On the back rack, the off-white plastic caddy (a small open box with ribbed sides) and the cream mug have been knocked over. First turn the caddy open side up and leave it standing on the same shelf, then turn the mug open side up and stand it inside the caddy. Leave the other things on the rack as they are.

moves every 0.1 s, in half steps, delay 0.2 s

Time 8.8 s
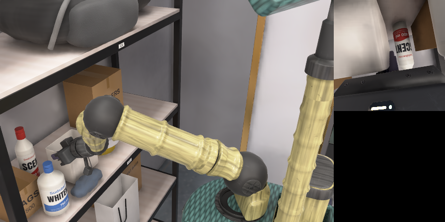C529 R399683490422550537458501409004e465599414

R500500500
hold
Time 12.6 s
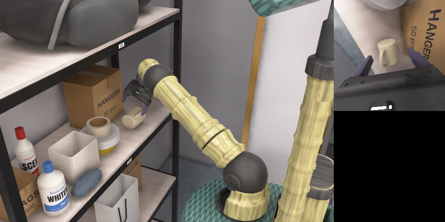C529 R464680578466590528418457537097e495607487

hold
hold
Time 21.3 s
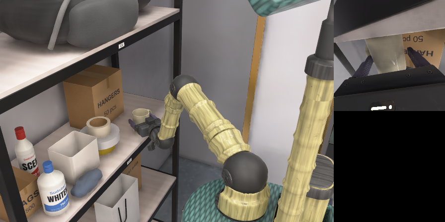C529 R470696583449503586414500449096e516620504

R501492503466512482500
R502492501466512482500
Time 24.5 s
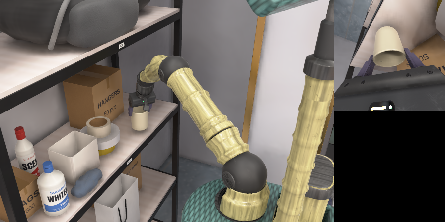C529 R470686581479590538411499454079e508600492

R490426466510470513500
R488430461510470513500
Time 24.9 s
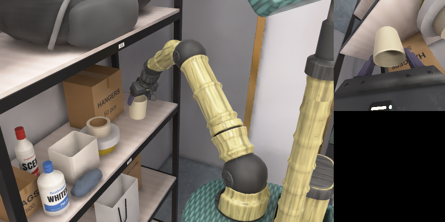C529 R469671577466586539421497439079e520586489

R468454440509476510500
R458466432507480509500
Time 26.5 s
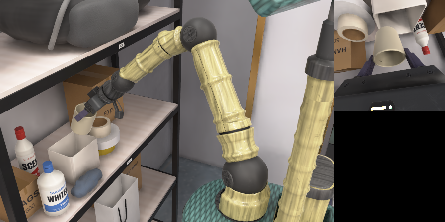C529 R425651513431567527464500407079e521566468

R490500487
hold
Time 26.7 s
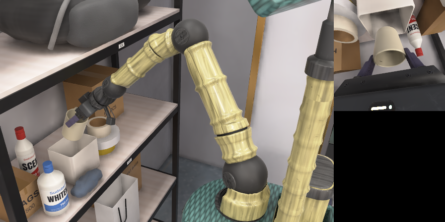C529 R417653504430567527464500407079e515566464

hold
hold
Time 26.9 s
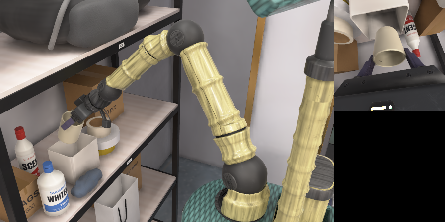C529 R415653502431567527464500407079e514566463

hold
R498518499496500488500
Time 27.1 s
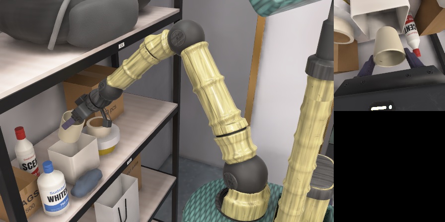C529 R416653502430567526464500407079e514566463

R496536499491498475500
R488548497489498468500
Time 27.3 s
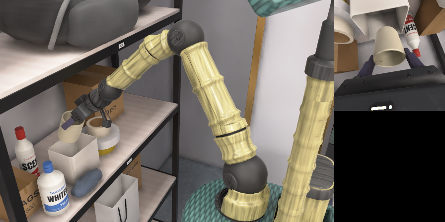C529 R415653502431567526464500407079e514566463

R484556502490500466500
R486562503490500466500
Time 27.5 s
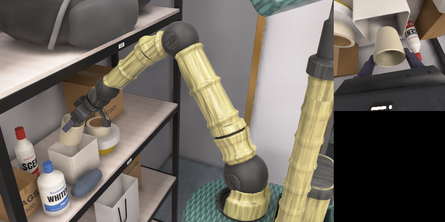C529 R416656502435572524465499406079e508567459

R488566502490500466500
R494566500492500476500
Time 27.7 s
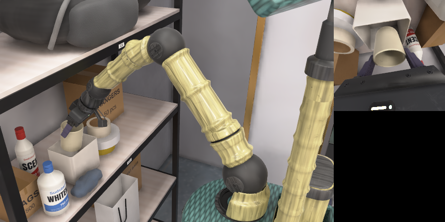C529 R414662502445581520465499406079e498571455

R497566501498502488500
R503566503
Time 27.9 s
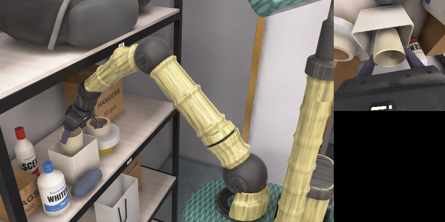C529 R412671503459590515465500406079e490577454

R503564503500500500500
R501552503
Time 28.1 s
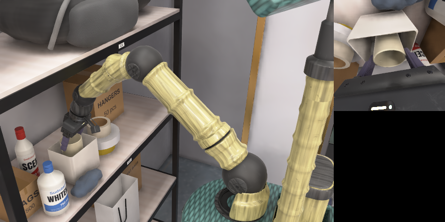C529 R412677503463592514465500406079e486582454

R502534501
R503516499
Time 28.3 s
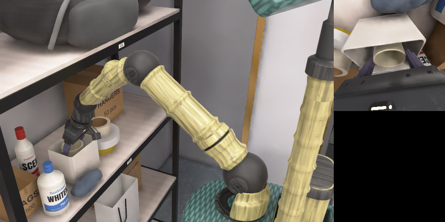C529 R412686503464592514464500407079e484586456

R503506499500500500510
hold
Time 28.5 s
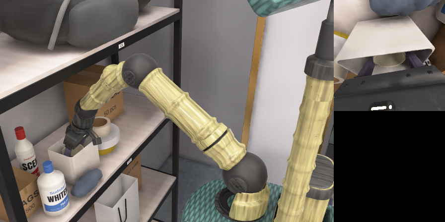C529 R412690504464592514464500407079e483588458

hold
hold
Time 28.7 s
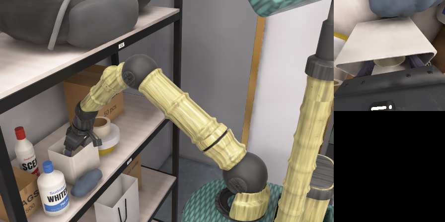C529 R412691503464592514464500407089e482589458

hold
R503462497
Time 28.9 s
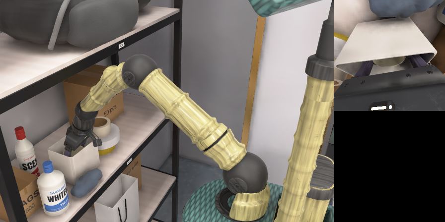C529 R412691503464592514464500407089e482589458

R508424497
R513404494503500508500
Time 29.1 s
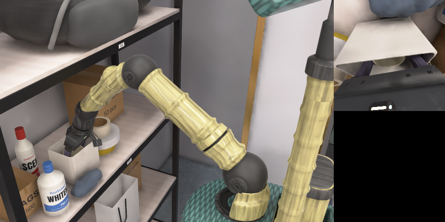C529 R412691503464592514464500407089e482589458

R521406491505500515506
R541426482506500517500
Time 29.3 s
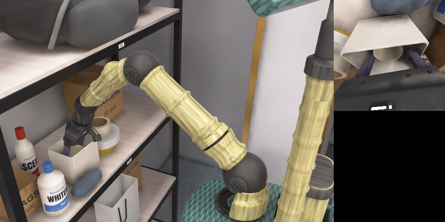C529 R412683503464592514464500407089e485584456

R564450467505500515508
R581470457504500512500
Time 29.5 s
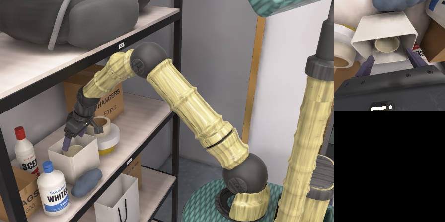C529 R414673502459590516464500407094e491577454

R590478452503500510508
R593482450503500510500
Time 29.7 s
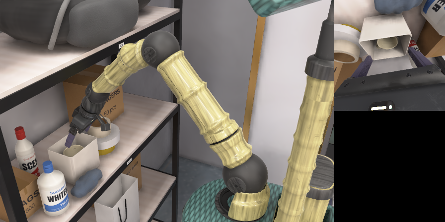C529 R421668499454587518464500407102e499569452

R587484455503500508500
R554490472
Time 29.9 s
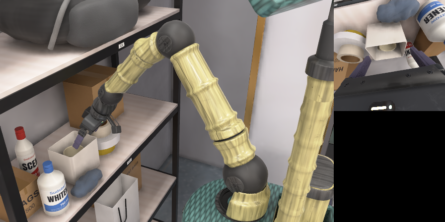C529 R430665493450584519464500407110e509563452

R518496488
hold
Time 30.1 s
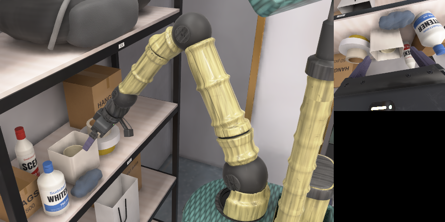C529 R438664489448583521464501407110e519558451

hold
hold
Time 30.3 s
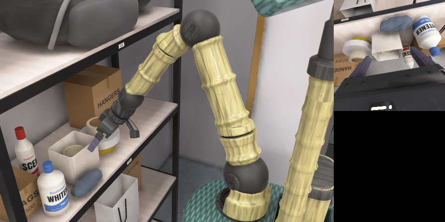C529 R443663486447582521464501407110e521557451

hold
hold
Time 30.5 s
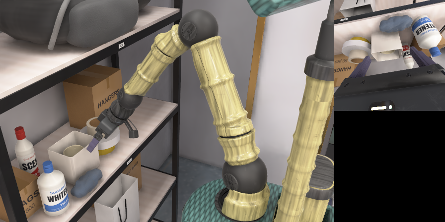C529 R442663486447582521464501407110e521557451

R501500503
hold
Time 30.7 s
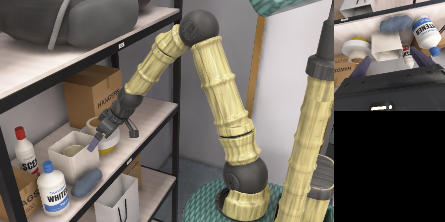C529 R442663486447582521464501407110e521557451

hold
hold
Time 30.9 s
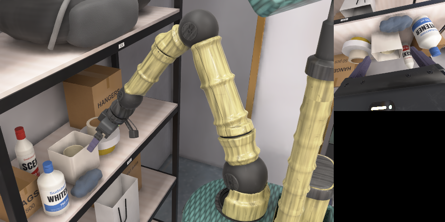C529 R442663486447582521464501407110e521557451

hold
hold
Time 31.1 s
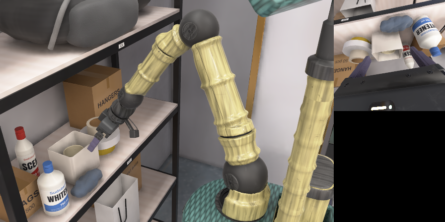C529 R442663487447582521464501407110e521557451

hold
hold
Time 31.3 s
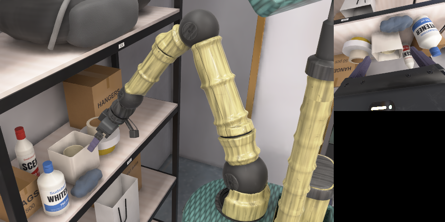C529 R442663486447582521464501407110e521557451

hold
hold
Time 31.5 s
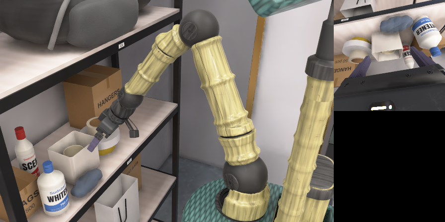C529 R442663486447582521464501407110e521557451

hold
hold
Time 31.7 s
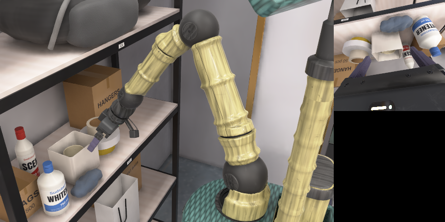C529 R442663486447582521464501407110e521557451

done
